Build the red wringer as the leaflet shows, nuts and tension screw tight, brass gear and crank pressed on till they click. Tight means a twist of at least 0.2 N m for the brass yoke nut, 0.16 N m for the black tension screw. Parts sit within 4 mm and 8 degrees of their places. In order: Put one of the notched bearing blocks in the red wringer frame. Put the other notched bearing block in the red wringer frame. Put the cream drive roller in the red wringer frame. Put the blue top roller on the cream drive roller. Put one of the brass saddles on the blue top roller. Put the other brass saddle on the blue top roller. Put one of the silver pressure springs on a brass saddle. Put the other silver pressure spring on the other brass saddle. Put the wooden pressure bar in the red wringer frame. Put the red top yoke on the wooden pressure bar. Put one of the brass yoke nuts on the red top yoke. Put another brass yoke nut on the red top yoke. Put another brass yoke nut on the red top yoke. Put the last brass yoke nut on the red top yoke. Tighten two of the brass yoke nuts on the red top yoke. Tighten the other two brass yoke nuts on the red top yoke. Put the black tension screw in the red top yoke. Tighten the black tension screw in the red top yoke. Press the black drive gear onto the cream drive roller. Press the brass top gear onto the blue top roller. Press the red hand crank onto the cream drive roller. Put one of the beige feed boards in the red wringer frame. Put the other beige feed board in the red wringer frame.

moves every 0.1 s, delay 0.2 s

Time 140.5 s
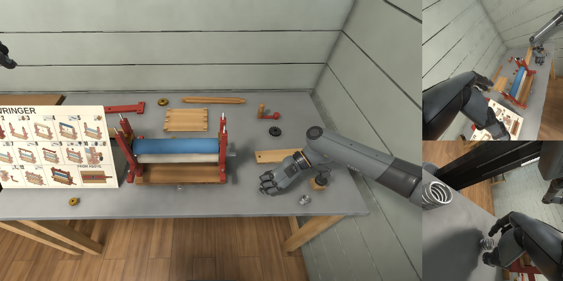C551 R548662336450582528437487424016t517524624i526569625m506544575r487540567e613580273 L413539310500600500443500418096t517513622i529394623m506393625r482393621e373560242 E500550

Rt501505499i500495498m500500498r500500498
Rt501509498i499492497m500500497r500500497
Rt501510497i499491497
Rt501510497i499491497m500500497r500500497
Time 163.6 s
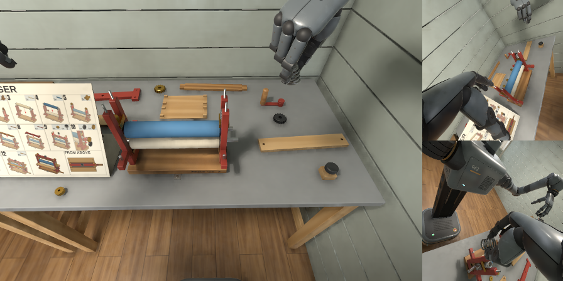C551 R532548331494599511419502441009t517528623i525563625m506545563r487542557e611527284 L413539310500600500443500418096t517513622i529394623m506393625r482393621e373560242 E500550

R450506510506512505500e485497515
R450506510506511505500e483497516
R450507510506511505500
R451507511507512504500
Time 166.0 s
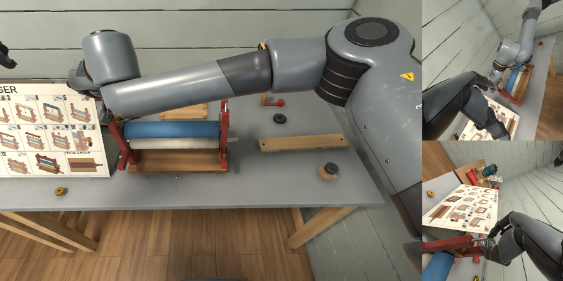C551 R434578352496584555403484517010t517528624i525563625m506545563r486543557e549535313 L413539310500600500443500418096t517513622i529394623m506393625r482393621e374560242 E500550

hold
R502502498499500498500
R504505496498500497500
R503510496499500498500
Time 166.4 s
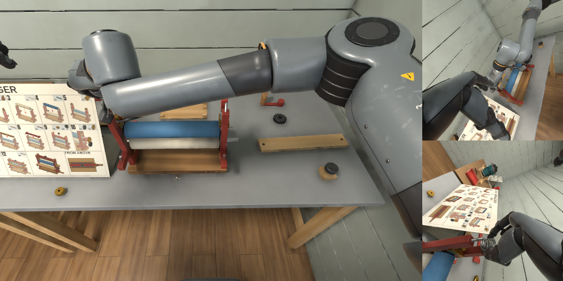C551 R434578352496584555403484517010t517528624i525563625m506545563r486543557e549535313 L413539310500600500443500418096t517513622i529394623m506393625r482393621e373560242 E500550

R502516498
R501519500
R500517501
R500514500
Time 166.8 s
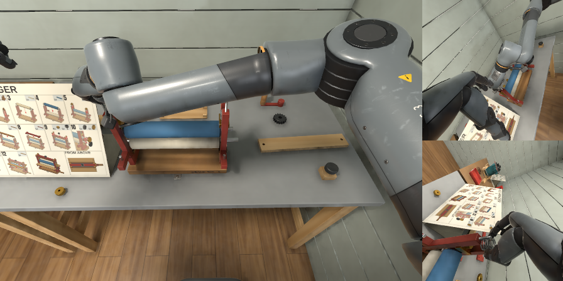C551 R435584351498584553402487517010t517528624i525563625m506545563r486543557e549538313 L413539310500600500443500418096t517513622i529394623m506393625r482393621e373560242 E500550

R500510499
R500509499
R500508500e499501500
R500507500
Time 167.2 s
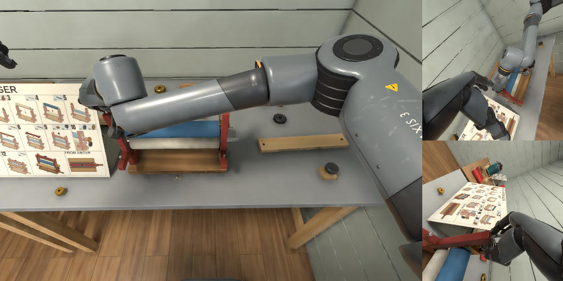C551 R435589351498584553402487518010t517528624i525563625m506545563r486543557e549540314 L413539310500600500443500418096t517513622i529394623m506393625r482393621e374560242 E500550

R500506500t502507498i500493498
Rt501502499i500498499
R501501500t500499500i500501500
Rt500499500i500501500
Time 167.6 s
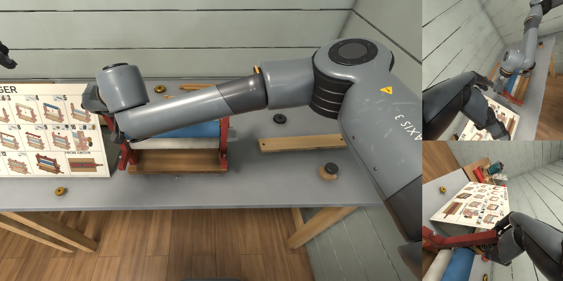C551 R435593351498585553402487517010t517528624i525563625m506545563r486543557e549542314 L413539310500600500443500418096t517513622i529394623m506393625r482393621e374560242 E500550

R500500500t500498500i500502500
Rt500498500i500502500
Rt500494500i501506500m500500502r500499501
Ri501506500m500499505r500499505
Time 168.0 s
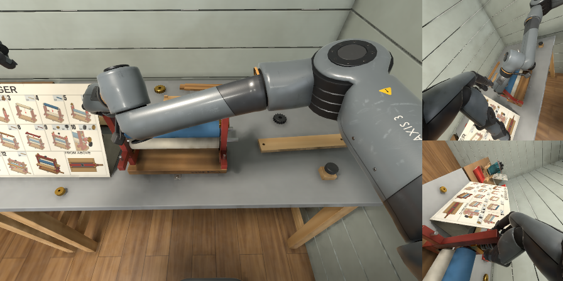C551 R435593351498584553402487517013t517526624i525565625m506545563r486543557e549542314 L413539310500600500443500418096t517513622i529394623m506393625r482393621e373560242 E500550

Rm500498507
Rm500499508r500499505
Rm500500506r500499505
Rm500501504r500499505
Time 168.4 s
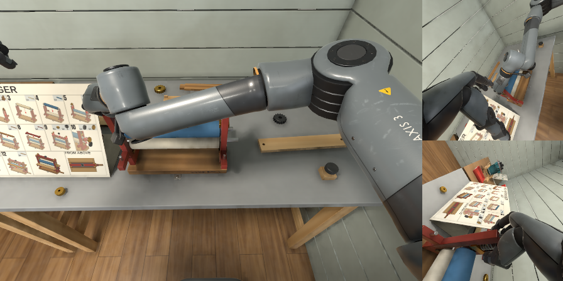C551 R435593351498584553402487517020t517521624i526572625m506543569r487542561e549542314 L413539310500600500443500418096t517513622i529394623m506393625r482393621e373560242 E500550

hold
Rm500500501
Rm500500501
R500499500
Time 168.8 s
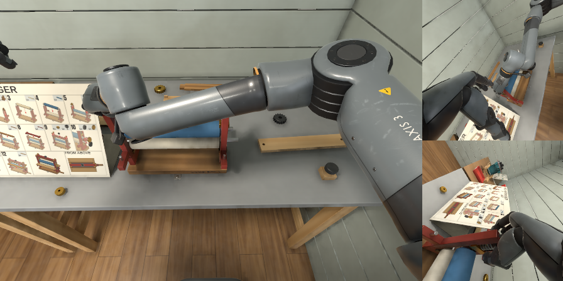C551 R435593351498584553402487517021t517520624i526572625m506544574r487540566e549542314 L413539310500600500443500418096t517513622i529394623m506393625r482393621e373560242 E500550

R500493500
R500485500
R501477500
R500471499
R500469499
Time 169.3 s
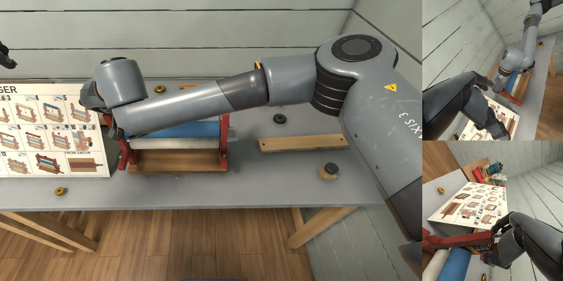C551 R435589351498584554402487518021t517520624i526572625m506544575r487540567e549540313 L413539310500600500443500418096t517513622i529394623m506393625r482393621e373560242 E500550

R500471500
R500476500
R500483500e501486497
R500491500e499491498
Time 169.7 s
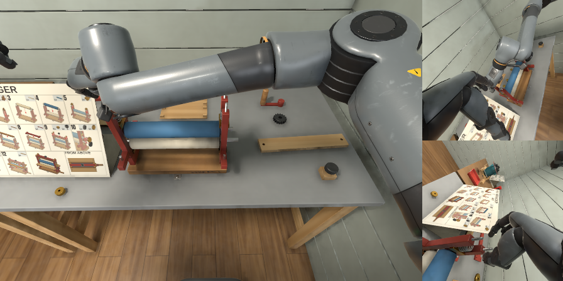C551 R435575351498584554402487517021t517520624i526572625m506544575r487540567e549532313 L413539310500600500443500418096t517513622i529394623m506393625r482393621e373560242 E500550

hold
hold
hold
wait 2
Rt500497500i500505501m500500504r500500501
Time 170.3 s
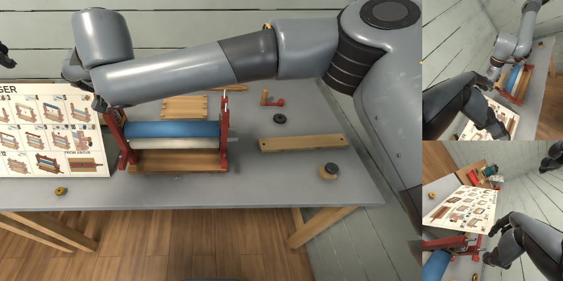C551 R435572351498584553402487517021t517520624i526572625m506544575r487540567e549529312 L413539310500600500443500418096t517513622i529394623m506393625r482393621e373560242 E500550

Rt500487501i501516502m500502520r500499513
Rt500475500i503527500m500522541r500508537
Rt500472498i503527498m500555544r497544553
Rt500478497i502517497m500554529r495561542
Ri501509498m500539510r496553519
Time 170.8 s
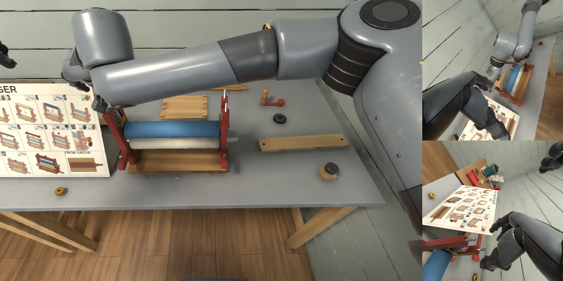C551 R435573351498584553402487517064t517499624i528597626m506562615r487547603e549529312 L413539310500600500443500418096t517513622i529394623m506393625r482393621e373560242 E500550

Rm500520500r497531501
Rr499514498
hold
B501500500
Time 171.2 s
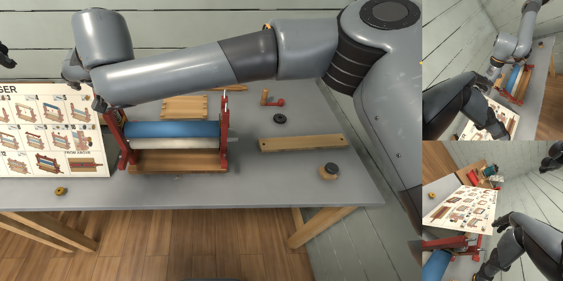C551 R435573351498584553402487517096t517487622i529606623m506605625r482604622e549529312 L413539310500600500443500418096t517513622i529394623m506393625r482393621e373560242 E500550

B508500500
B520500500
B532500500
B543500500
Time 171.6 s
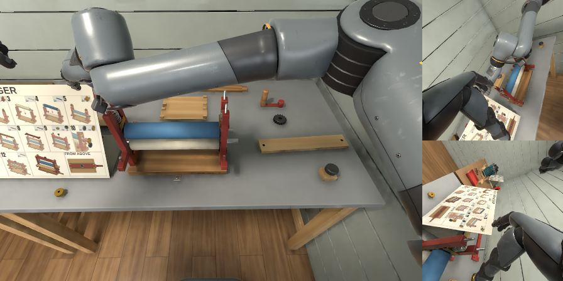C550 R435572351498584554402487517096t517487622i529606624m506607624r482607621e549530312 L413539311500600500443500418096t517513622i529394623m506393625r482393621e373560243 E500550

B553500500
B559500500
B561500500
B561500500
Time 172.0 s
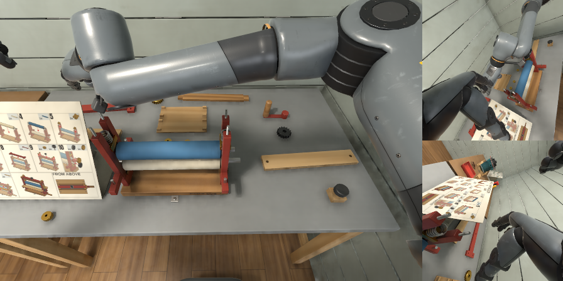C551 R435572351498584554402487517096t517487622i529606624m506607624r482607621e549529312 L413539310500600500443500418096t517513622i529394623m506393625r482393621e373560242 E500550

B559500500
B553500500
B545500500
B534500500
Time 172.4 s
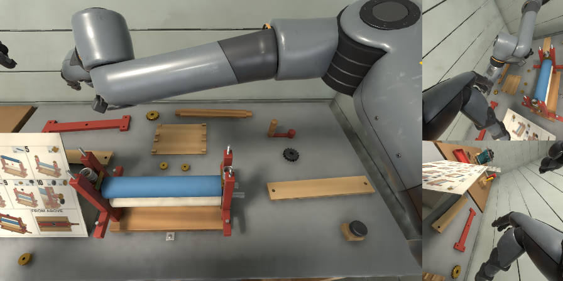C551 R435573351498585553402487517096t517487622i529606624m506607624r482607621e549529309 L413539310500600500443500418096t517513622i529394623m506393625r482393621e373560239 E500550

B521500500
B509500500
hold
hold
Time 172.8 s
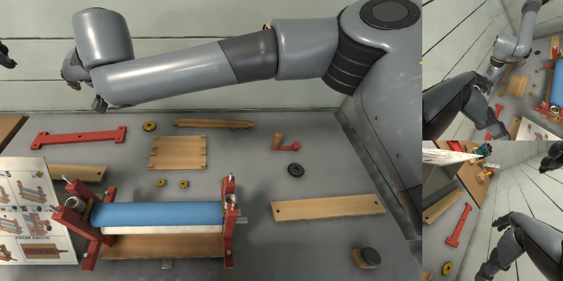C551 R435573351498585553402487517096t517487622i529606624m506607624r482607621e549529311 L413539310500600499443500418096t517513622i529394623m506393625r482393621e373560241 E500550

hold
hold
hold
hold
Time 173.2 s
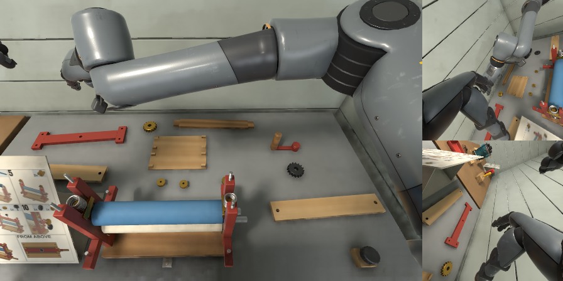C550 R435572351498584554402487517096t517487622i529606624m506607624r482607621e549529312 L413539310500600500443500418096t517513622i529394623m506393625r482393621e373560243 E500550

hold
R504501500499502501500t500503501i500498501m500497500r500497500
R508505503498504501500t500508502i499492501m500491500r501492500
R513510507498507502500t500511502i499489501m500488500r501489500
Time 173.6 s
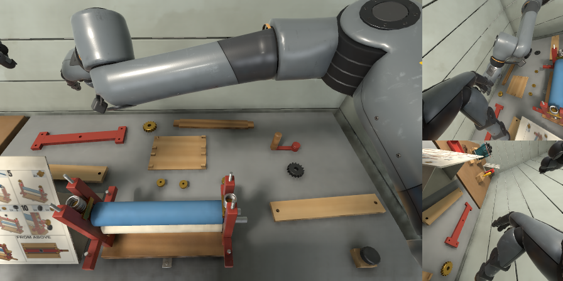C550 R435573351498585553402487518096t517487622i529606624m506607624r482607621e549529312 L413539310500600500443500418096t517513622i529394623m506393625r482393621e373560243 E500550

R518514510497510503500t500511501i499489500m500488500r501490499
R523518513495513504500t500512500i499493499m500488500r501489499
R527521517495515504500t500510500i499493499m500489500r501489500
R528523518494515504500t500509500i500496500m500495500r500495500
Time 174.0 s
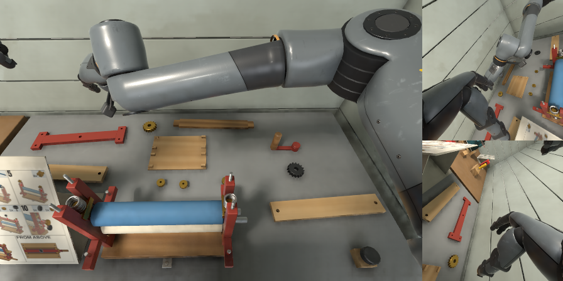C551 R442577354501587549406484531078t517499624i528593625m506594624r483595621e553533313 L413539310500600500443500418096t517513622i529394623m506393625r482393621e373560242 E500550

R529523518494516504500t500505500i500496500m500496500r500495500e515514501
R529523518494516504500i500496500m500498500e515513500
R529523518495516504500t500502500i500498500e515514500
R530524519495516504500t500501500e514515499
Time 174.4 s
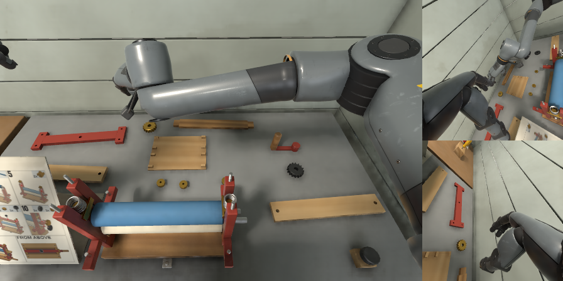C551 R454588362506591540418482554062t517508624i527588625m506586624r484586621e560540314 L413539310500600500443500418096t517513622i529394623m506393625r482393621e373561242 E500550

R530523519494516505500t500501500i500499500e514514499
R529524518494516504500t500505500i500497500m500498500
R529522519495516504500t500501500i500499500m500499500
R529524518494516504500t500499500i500499500
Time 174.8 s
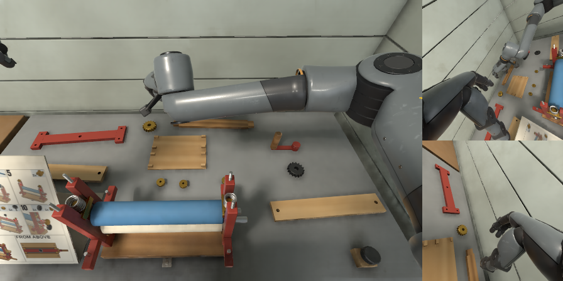C551 R469599371509595529437483576058t517510624i527585625m506584624r484585621e567547313 L413538310500600500443500418096t517513622i529394623m506393625r482393621e373560242 E500550

R530523518494516504500m500501500
R530523519495516505500
R530523519495516505500e506510498
R530524518494516504500
